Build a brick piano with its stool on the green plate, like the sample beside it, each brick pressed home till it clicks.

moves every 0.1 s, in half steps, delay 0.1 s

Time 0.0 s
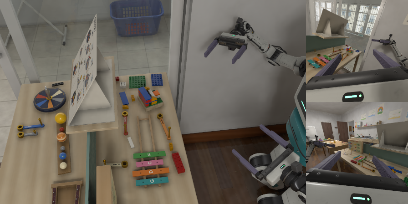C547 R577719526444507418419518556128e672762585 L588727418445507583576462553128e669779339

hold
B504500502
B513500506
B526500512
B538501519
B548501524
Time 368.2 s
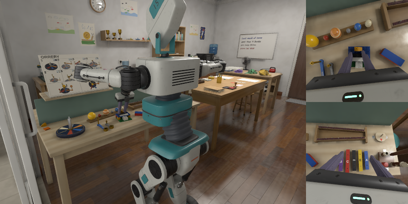C518 R532587620474587542585500553106e623534576 L442618555476592530579501561037e406534484

L501496503498500499500
L502490504499502497500
L503490507501506498500
L503496507500512500500
L503498507500516500500
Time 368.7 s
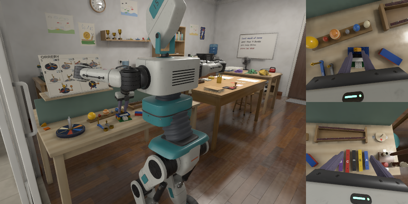C518 R532587620474587542585500553106e623534576 L442616556479593531582500557037e406534484

L503500507500516500500
L502510504498512499500
L500520500498506499500
L502526497498502499500
L503528495
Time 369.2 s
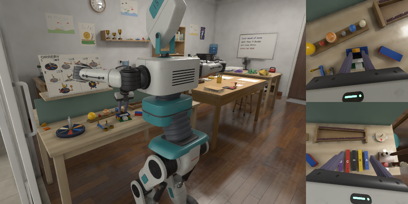C518 R532587619474587542585500553106e623534576 L443618557482593532587500550037e405534483

L503530495
hold
hold
hold
R482504498500494500460 L502510497
R465506491500486500460 L500492500498500499500
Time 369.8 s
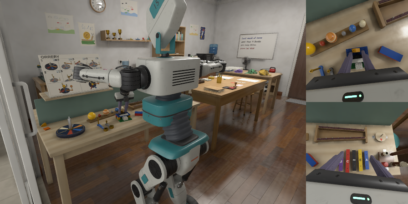C518 R531587619473587542584500555106e623534577 L443618557482593532587500550037e405535483

R442510479500476500460 L499476502
R425510465500468500500 L499464502e499474497
R414514453500462500500 L494466498
R409518445499458502460 L486468496
R411518439501456503460 L466460487502498501500
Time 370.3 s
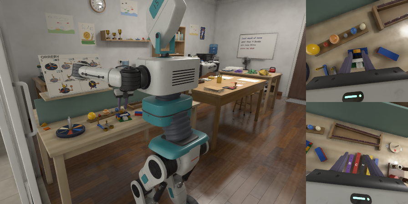C518 R511591609462587532563500578066e612535587 L441610557482593532587500550037e405530481

R414516434501458503462 L443452477503494502517
R415516432500458500500e434504538 L423460468503492502500
R414516434500458500500e428502537 L409474464505490503500
R415518437499458502500 L399488460505490503500
R414518438499458502500 L398496459504490505500
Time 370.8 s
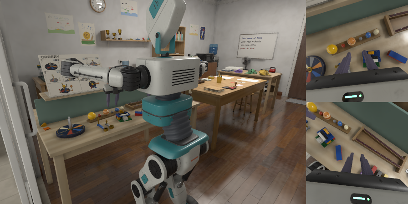C518 R489595593452586516531499595028e597537595 L423601549477591534583500555054e399526466

R413516440499458502500 L398500459504490505500e492502425
R413516440499458502500 L396502458504488505500e495502425
R413514440499456502500 L395500460504488505500e497508431
R413512440501456503500 L396500458504490505500e501510436
R414514441502458501500 L398500459505490503500e505508438
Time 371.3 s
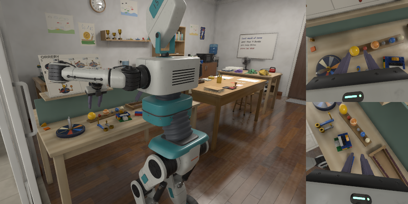C518 R462600575450586493487500599028e568540602 L391601537470588535577501564054e397528440

R416514442500458500500 L398500459504490505500
R421516446499460502500 L396498458504488505500
R429518451501464503500 L396498458504488505500
R448514463501474503500 L398498459506490506500
R465508477499484502500 L398500459506490506500
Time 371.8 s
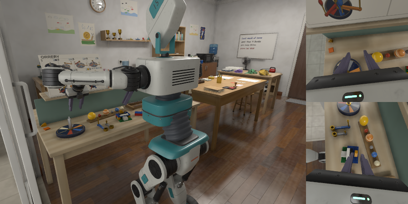C518 R442604561455586476454500589028e545545599 L363601525463586536570501571054e399531428

R483504489 L398500459504490505500e505504482
R497502498500498500500 L399504460504490505500e503502488
L405518462504490505500e502508494
L413534465504490505500e498508506
L423550468504492505500e495516511
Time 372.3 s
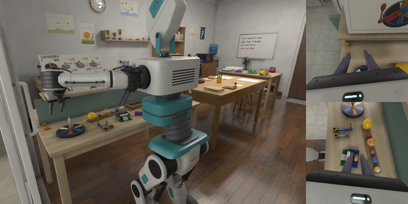C518 R440605559456586474451500587028e543546598 L336605515456583535563500578054e399533426

L434556473502492504500e496518517
L452550478
L470532487501496503500
L484516495
hold
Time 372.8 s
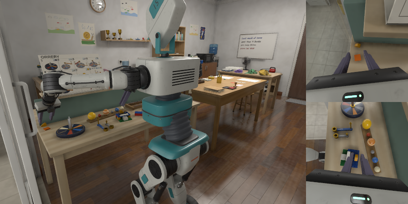C518 R440604560456586474451500587028e543546598 L324615510453581534560500580054e398536429

hold
hold
hold
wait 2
R498520499
R498538499502502501500
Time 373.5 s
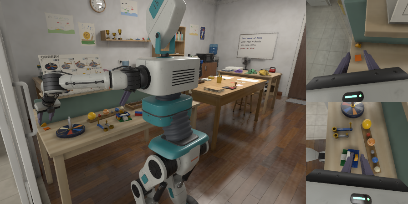C518 R440605560455586474451500587028e542546598 L324615510453581534559501580054e398536430

R498550499e498518496
R496550499e498516496
R497538501499502502500
R500522500
hold
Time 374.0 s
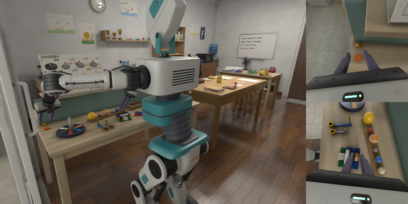C518 R440616559454585475452500588028e542551597 L324615510453581534559501580054e398536430

hold
hold
R500500500500500500472
hold
hold
hold
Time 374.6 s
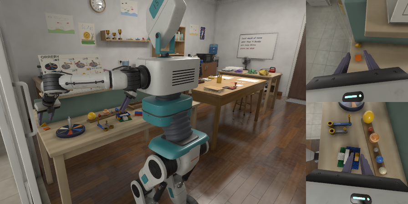C518 R440617559454585475452500588015e542551597 L324615510453581534559501580054e398536429

hold
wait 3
R499492502
R499484502500502500500
R501476503500512500500
R505472503500526500500
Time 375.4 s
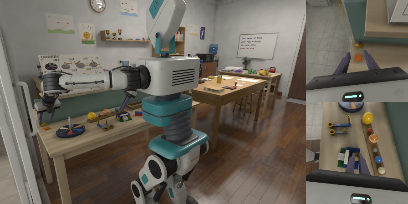C518 R440614560453585477456500590014e543549597 L324615510453581534559501580054e398536430

R509474501500540500500
R511480498500550500500
R514488497500556500500
R516494498500558500500
R517500499500560500500
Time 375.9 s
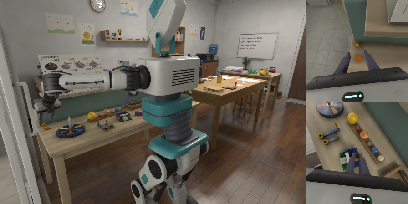C518 R443609560448585501501499600014e543547598 L324615510453581534559501580054e398536430

R517500499500560500500
R518500498500560500500
R520502499498560499500
R520502499500560500500
R523504498500560500500e448512470
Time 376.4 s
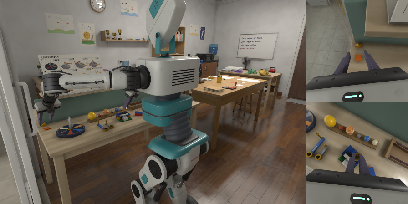C518 R448610559456585528554500584014e532552592 L324615510453581534559501580054e398536430

R523508498500560500500
R521512497500556500500e452506468
R518516495500544500500e460490476
R514518497500530500500e470484483
R507516500500516500500e482486491
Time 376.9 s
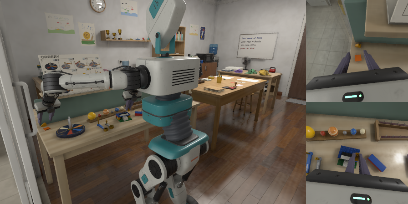C518 R454613558473585545585500552014e520552585 L324615510453581534559501580054e398536430

R503512499498506499500e491486496
R500506500498502499500
R500502500
R501502498500500500500
hold
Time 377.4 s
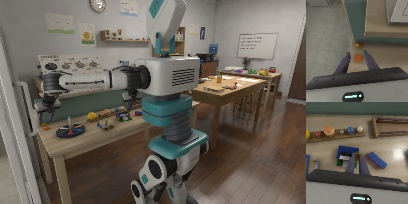C518 R454615558475585545587500549014e519550585 L324615510453581534559501580054e398536430

R500500500
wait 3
R500506500
R500514500
R498512499
R497508498
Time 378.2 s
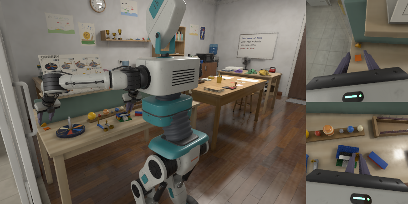C518 R454617558475585545587500549014e519551585 L324615510453581534559501580054e398536429

hold
R500506500
R501516498498500499500
R502524497
R502522497497500498500
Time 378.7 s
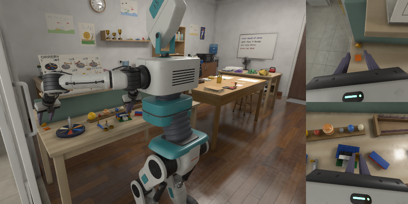C518 R454618558474585546587500549014e519552584 L324615510453581534559501580054e398536430

hold
hold
R501512498498500499500
R500504500500500500510
R499502502
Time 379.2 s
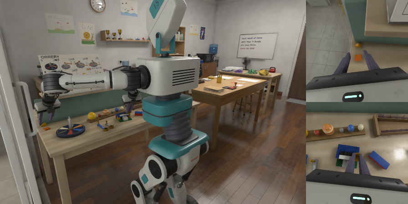C518 R454618558474585546587500549014e519552584 L324616510453581534559501580054e398536430

hold
hold
R502502501
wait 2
R501490498
R502478497
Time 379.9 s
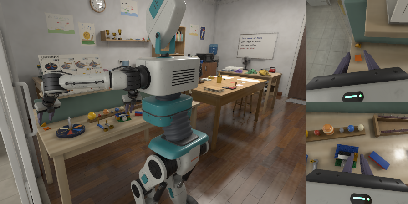C518 R454618558474585546587500549024e519552584 L324615510453581534559501580054e398536429

R499470497
R500472500500500500476
R498482503
R495494508
R494500513
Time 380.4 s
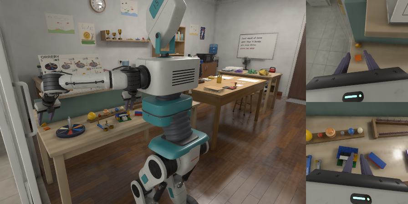C518 R453612559475585545587500549024e519549585 L324615510453581534559501580054e398536429

R494500513
R493500510
R493502510
R496512507498500499500
R499522502
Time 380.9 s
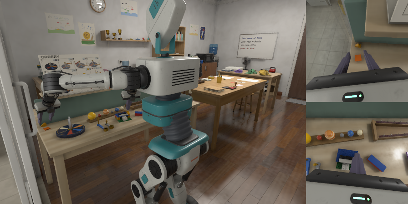C518 R452613561475586545587500549000e520549586 L324615510453581534559501580054e398536429

R502528497498500499500
R504530493497500498500
hold
R504532493 L499504502
hold
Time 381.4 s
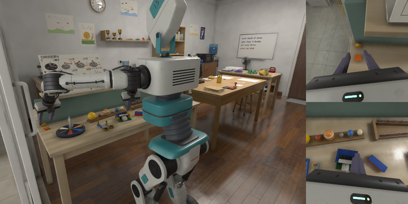C518 R452614561474585546588500548000e520550585 L324615510453581534559501580054e398536430

hold
R502510497497500498500
R502492501498498499500
R503476502498494499500
R508464505498488499500
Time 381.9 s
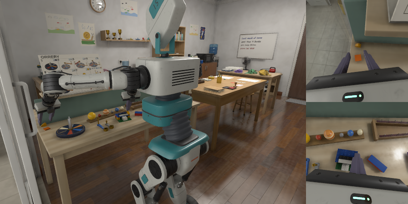C518 R452612562474585545586500550000e521549586 L324616510453581534559501580054e398537429

R521458512498474499500
R532456516498458499540
R543470519498446496540
R549486520498440496540e614472549
R551498521498438496540
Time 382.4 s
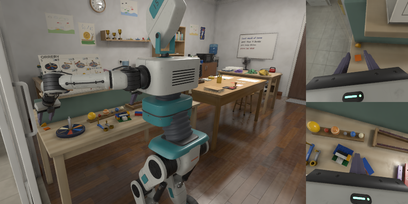C518 R460603565462587532564500577000e535542596 L324615510453581534559501580054e398536429

R551508521498438496540
R547526519498440496540
R544540517499446497520
R534542513499460497500
R523536508499474497500
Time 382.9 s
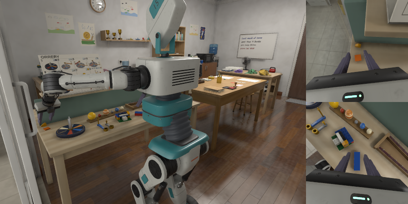C518 R473609571453588507515500599054e568541602 L324615510453581534560501580054e398536429

R509520504
hold
R500502500500500500500
hold
hold
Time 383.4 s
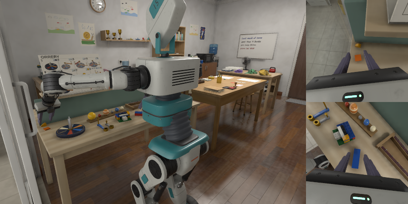C518 R475613571453588503507500600054e574542601 L324615510453581534559501580054e398536429

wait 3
R500518500
R500538500e494512498
R499550502
R497552501
R500538500
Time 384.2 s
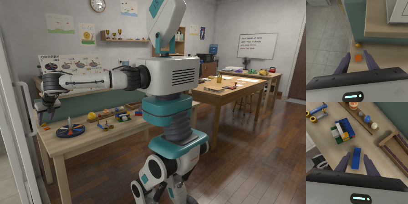C518 R475621571453588503507500600054e572546601 L324615510453581534559501580054e398536430

R500520500
R500508500
hold
hold
R500498500500500500460
R500498500500500500460
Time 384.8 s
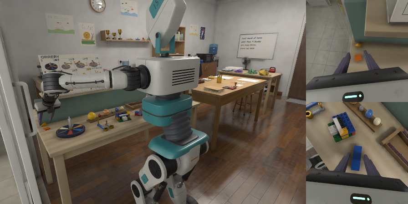C518 R475625571453588503507500600054e572548601 L324615510453581534559501580054e398536430

R500500500500500500460
hold
R500500500500500500460
R500500500500500500469
hold
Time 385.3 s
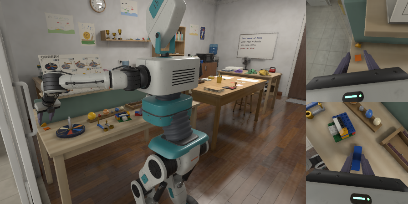C518 R475625571453588503507500600031e572548601 L324615510453581534559501580054e398536430

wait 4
R500486500
R498466499500498500500
R491442496500494500500
R480424494500490500500e488456507
R466418490501484498500e471448507
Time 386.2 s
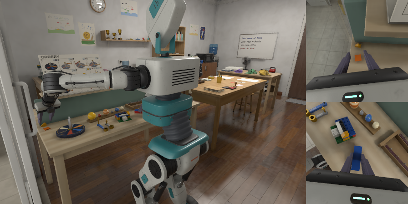C518 R473616571453588502504500600031e571542602 L324615510453581534559501580054e398536430

R453424484501476498500
R435446479500466500500
R423472476500458500500
R415498473499454502500
R418520472499456502500
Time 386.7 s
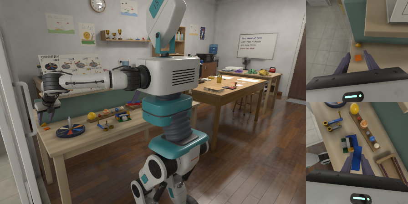C518 R457601565455589488474500597031e554536601 L324615510453581534559501580054e398536430

R435536479501466503500
R456542488502476501500
R476532494502486501500
R491518496
R498510499
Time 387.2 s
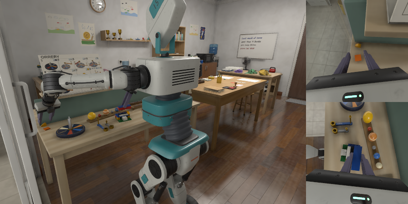C518 R443610561459588477451500587031e542542598 L324615510453581534559501580054e398536430

hold
hold
hold
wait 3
R492500495
R482500491
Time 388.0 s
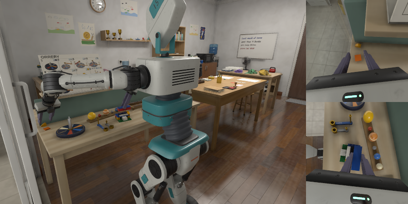C518 R443610561459588478452500588031e542542598 L324615510453581534559501580054e398536430

R477500487
R480502487
R488508492
R497516498
R500520500
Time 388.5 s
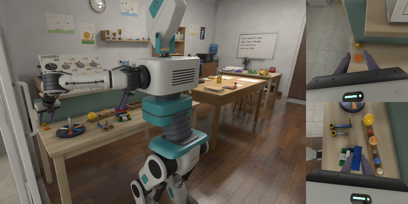C518 R439612558459588478452500588031e537543596 L324615510453581534559501580054e398536430

R500518500
R500512500
hold
hold
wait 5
R500502500
